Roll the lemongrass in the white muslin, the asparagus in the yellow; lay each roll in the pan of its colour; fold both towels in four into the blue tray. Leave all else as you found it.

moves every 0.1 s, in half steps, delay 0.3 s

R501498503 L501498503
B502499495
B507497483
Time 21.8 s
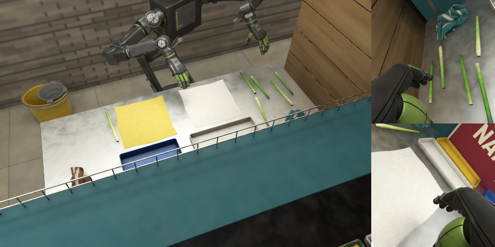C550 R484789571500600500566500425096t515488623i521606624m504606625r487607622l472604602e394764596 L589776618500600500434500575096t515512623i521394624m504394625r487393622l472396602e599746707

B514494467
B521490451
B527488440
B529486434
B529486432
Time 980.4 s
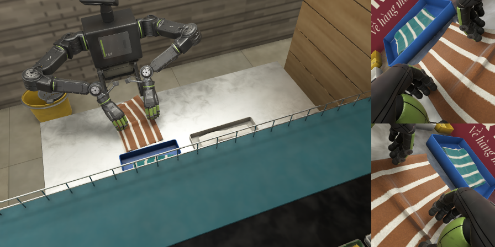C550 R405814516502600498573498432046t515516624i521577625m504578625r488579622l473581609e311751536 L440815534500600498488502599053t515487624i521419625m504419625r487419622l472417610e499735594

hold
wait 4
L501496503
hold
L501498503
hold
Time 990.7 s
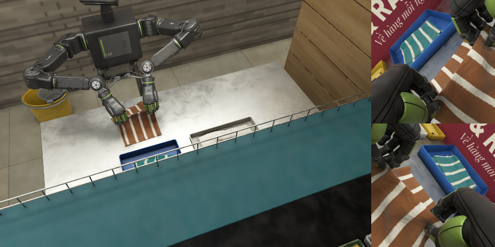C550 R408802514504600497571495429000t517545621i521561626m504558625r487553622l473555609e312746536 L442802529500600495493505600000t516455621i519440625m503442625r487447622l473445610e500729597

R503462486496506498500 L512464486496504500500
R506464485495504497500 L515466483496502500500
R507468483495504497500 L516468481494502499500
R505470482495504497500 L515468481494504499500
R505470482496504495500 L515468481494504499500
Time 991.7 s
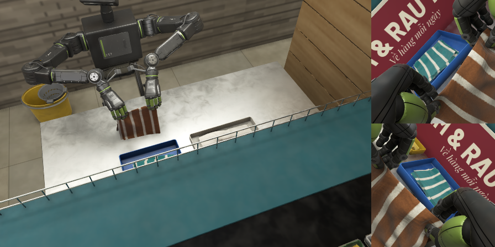C550 R412786507510599489565485426000t517545621i521561626m504558625r487553622l473555609e314740536 L447785520500599486500514599000t516455621i519440625m503442625r487447622l473445610e502723603

R501482489496502498500 L510478489
R499486493m501490495r500499500 L510484494497500501500
R497492496498502499500t503524487i502478491m501490495l500499500
hold
R496498500500502500500
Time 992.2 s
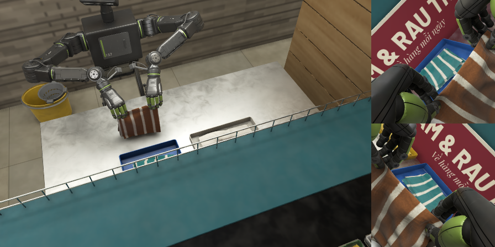C550 R414780503512598485563481425000t517546621i518561626m504557625r487553622l473555609e316738536 L449779515499598481503519598000t516454621i519440625m503442625r487447622l473445610e502722604

hold
hold
hold
hold
hold
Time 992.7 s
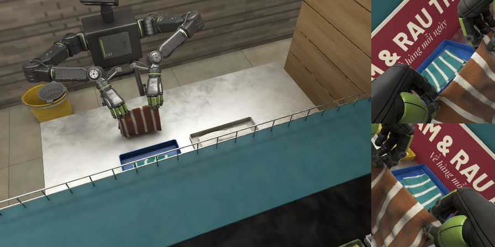C550 R414779502512598485562480424000t521546621i525560626m505557625r487552622l473554609e316738536 L449778515499598481503519598000t516454621i519440625m503442625r487447622l473445610e502723605

hold
hold
hold
hold
hold
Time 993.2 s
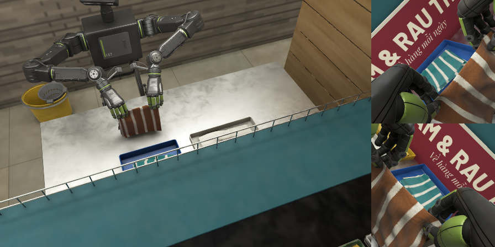C550 R414779502512598485562480424000t521546621i525560626m505557625r487552622l473554609e316738536 L449778515499598481503520598000t516454621i519440625m503442625r487447622l473445610e502723605

hold
hold
hold
hold
hold
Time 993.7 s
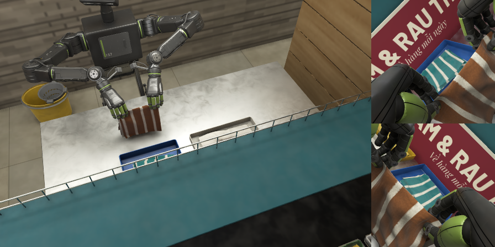C550 R414779502512598485562480424000t521546621i525560626m505557625r487552622l473554609e316738536 L449778515499598481503519598000t516454621i519440625m503442625r487447622l473445610e502723605

hold
hold
hold
hold
hold
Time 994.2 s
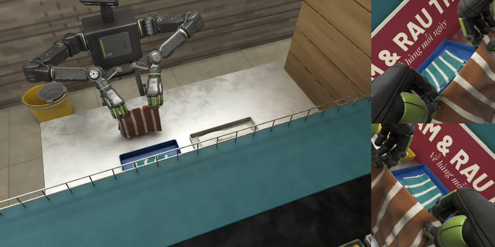C550 R414779502512598485562480424000t521546621i525560626m505557625r487552622l473554609e316738536 L449778515499598481503519598000t516454621i519440625m503442625r487447622l473445610e502723605

hold
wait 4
R497498501 L502496501
R501498494 L504498493
R504498484 L506498485
R506498476 L509498478e490498488
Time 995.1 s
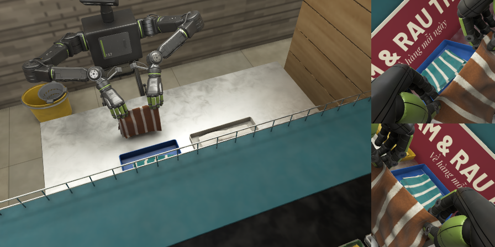C550 R414779502512598485562480424000t521546621i525560626m505557625r487552622l473554609e316738536 L449778515499598481503519598000t516454621i519440625m503442625r487447622l473445610e502723605

R509496471 L511498470
R512496464 L514496464501500498500
R512496459502500501500 L514498460
R512496459 L515498458
R512496459 L515498458
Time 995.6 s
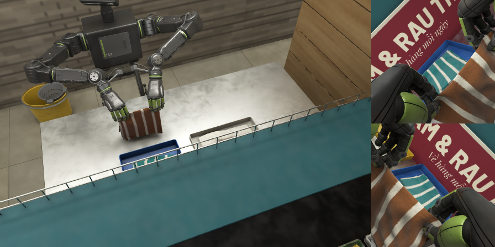C550 R416779497512598485562481424000t521546621i525560626m505557625r487552622l473554609e318738536 L451778509499598481503519598000t516454621i519440625m503442625r487447622l473445610e500723602

R514496460 L515496458500500500500
R514496460499500502500 L514498460
R515496458 L514498460
R515498458500500500500 L514500460500500500500
R514502460 L515502458
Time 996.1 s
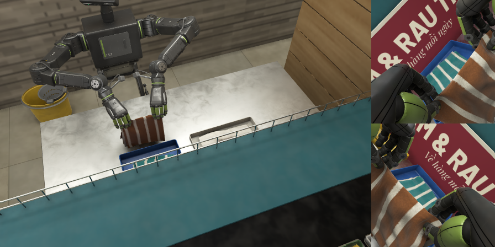C550 R420779485512598486562482424000t521546621i525560626m505557625r487552622l473554609e327739534 L455778497499598482503518598000t516454621i519440625m503442625r487447622l473445610e496726594

R512504459 L514506460
R512506459 L511508461
R513508462 L513508462
R513510462 L513510462
R513512462 L514510460
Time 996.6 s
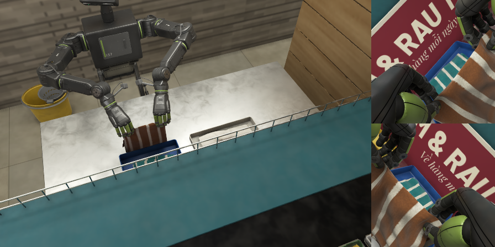C550 R424779474511598487562483424000t521546621i525560626m505557625r487552622l473554609e334741532 L459779486499598482503518598000t516454621i519440625m503442625r487447622l473445610e492730589

R513514462498500499500 L513512462498500499500
R512514464495500497500 L514514464496500500500
R511516465494500495500 L513518466491500500500
R510518467492502494500 L512518468489500499500
R509518471490502493500 L510518472488500498500
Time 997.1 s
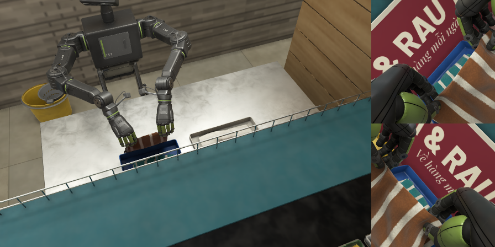C550 R428783463511598486562483424000t521546621i525560626m505557625r487552622l473554609e344745532 L463783475500598482503518598000t516454621i519440625m503442625r487447622l473445610e485737581

R508518475490500493500 L508518475488500501500
R506514480492500494500 L507514481490500502500
R505510487496500495500 L505510487493500501500
R501502494496500498500 L503504495
hold
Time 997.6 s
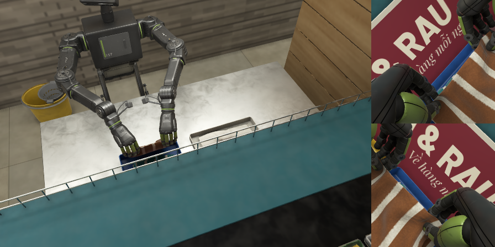C550 R431789453517596479561473425000t521546621i525560626m505557625r487552622l473554609e351751532 L466789465499596473503527596000t516454621i519440625m503442625r487447622l473445610e480746577

hold
hold
hold
hold
hold
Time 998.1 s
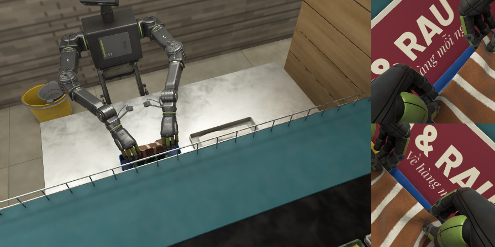C550 R432790451518596477560471426000t521546621i525560626m505557625r487552622l473554609e352752532 L467790463499596471503529596000t516454621i519440625m503442625r487447622l473445610e479747576

hold
R497498505 L497496505
hold
R497496505
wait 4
R500500500497500496500 L499498502496500500500
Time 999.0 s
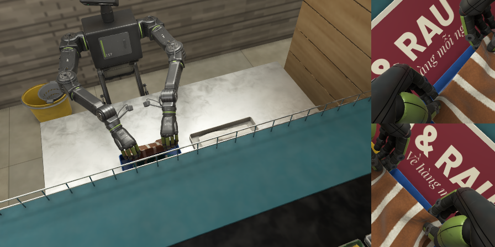C550 R431790451518596477560471426000t521546621i525560626m505557625r487552622l473554609e351752532 L467790463499596471503529596000t516454621i519440625m503442625r487447622l473445610e479747576

R503500495496500495500 L501500498494500499500
R503502490494500495500 L504502493491500500500
R504502488490500493500 L504504488488500501500
R505504487489500490500 L505506487487500500500
R507506483489500490500 L506506485486500502500
R507506483488500489500t499525487 L506506485484500501500
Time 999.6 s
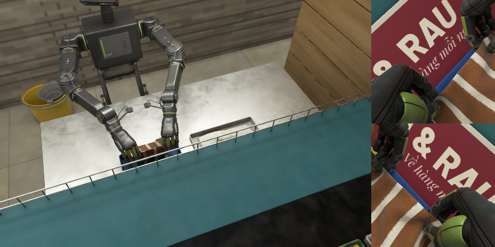C550 R432791449521594474559466427000t521546621i525560626m505557625r487552622l473554609e352753532 L467790461499594466503534594000t516454621i519440625m503442625r487447622l473445610e479748576

R506508485488500489500 L506510485484500501500
R505512487488500489500 L505512487484500501500
R504514488487500491500m500489495r500499500 L503516490484500501500
R502514492489500492500 L502514492484500501500
R503512495490500493500 L503512495487498500500
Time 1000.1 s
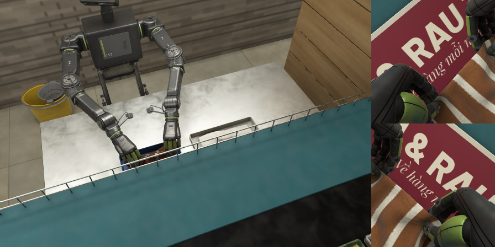C550 R434793443530589464556454431000t521546621i525561626m505557625r487552622l473554609e354758533 L469793455499588453503547588000t516454621i519440625m503442625r487447622l473445610e478753575

R502510496492502494500l500499500 L501510498489498499500
R500508500494502495500t499525486 L500508500493500501500
R498502504496500495500 L498502504496500500500
Ri495477491
hold
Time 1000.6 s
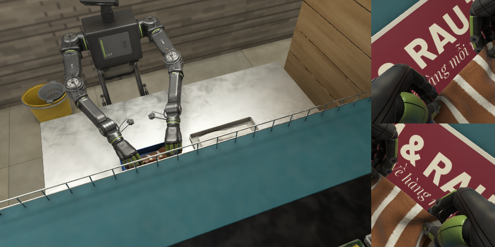C550 R436797439535583456552444436000t521546621i525561627m504557626r487551622l473553609e357763534 L471797451499582443503557582000t516454621i519440625m503442625r487447622l473445610e475759574

hold
Rm500489495r500499499
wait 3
Rt498526486
hold
hold
Rl499499500e503506499 Le501506498
Re499512497 L496494507e503510499
Rr500499500e497514496 Le504514500
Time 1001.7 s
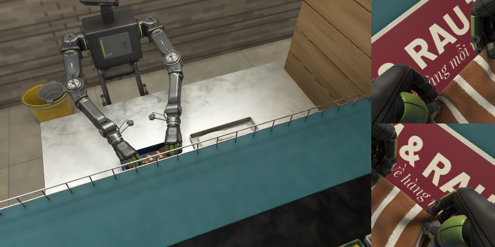C550 R436797439537582456551442436000t522546622i526561627m503556625r487550621l473553609e357764534 L471797451499582442503558582000t516454621i519440625m503442625r487447622l473445610e475760574

R498494508e497516496 L498494508e504514500
Re499516497 Le504514500
R497494505e501514498 Le503516499
Re501514498 Le501516498
Re501518498 Le499522502
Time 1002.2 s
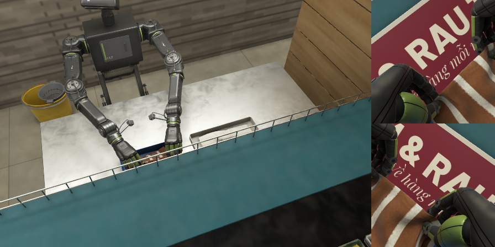C550 R436797439537582455551442437000t522546622i526561627m503556625r487550621l472552609e356767533 L471797451499582442503558582000t516454621i519440625m503442625r487447622l473445610e476762574

Re503526499 Le500524500
R499496506e504526500 L497496505e496526498
Re506524501 Le496526500
Re506522501 Le496528500
Re508524502 Le496526500
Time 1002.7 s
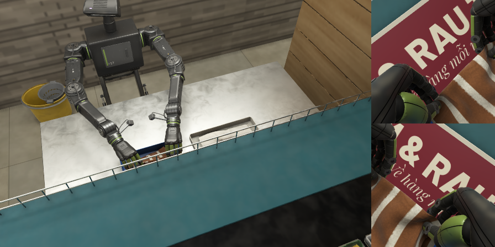C550 R436797439537582456551442436000t522546622i526561627m503556625r487549621l472552609e355771533 L471797451499582442503558582000t516454621i519440625m503442625r487447622l473445610e477766575

Re508520502 L499498506e496520498
Re508514502 Le496518498
hold
L497500505
R498498504
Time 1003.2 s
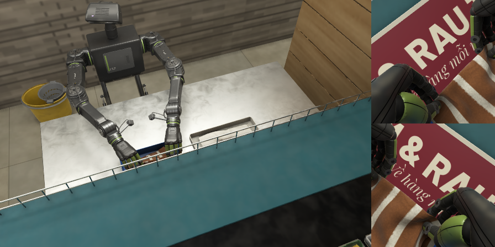C550 R436797439537582456551442436000t522546622i526561627m503556625r487549621l472552609e355777533 L471797451499582442503558582000t516454621i519440625m503442625r487447622l473445610e476772575

hold
R499500506
hold
hold
hold
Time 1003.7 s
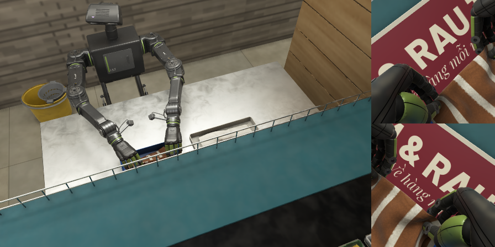C550 R436797439537582456551442436000t522546622i526561627m503556625r487549621l472552609e355777533 L470797451499582442503558582000t516454621i519440625m503442625r487447622l473445610e476773575

R498500504 L499498502497498501500
R499502502498502499500 L501500498497496501500
R500504500496504498500 L501504494496494500500
R500506500495504497500 L500504491493492501500
R500506500495504497500 L501506489491490500500
